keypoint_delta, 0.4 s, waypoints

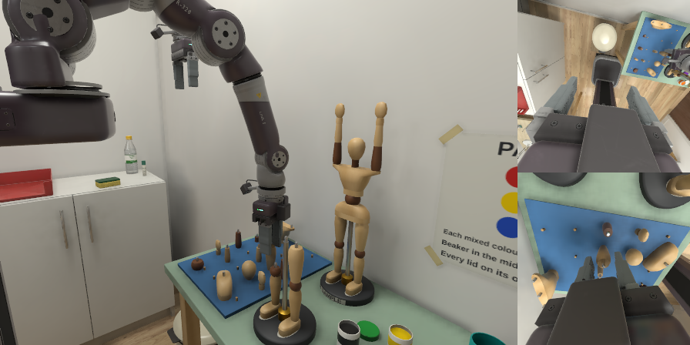R 30 324 644, 0 100 0, -55 0 -84, 40. L -228 -90 911, 0 100 0, 61 0 -79, 94. Base. Camera 400, 0 21 98, 100 0 0

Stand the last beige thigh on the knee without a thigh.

R500520500500501500500501500 L500500500500500500500500500 B500500500
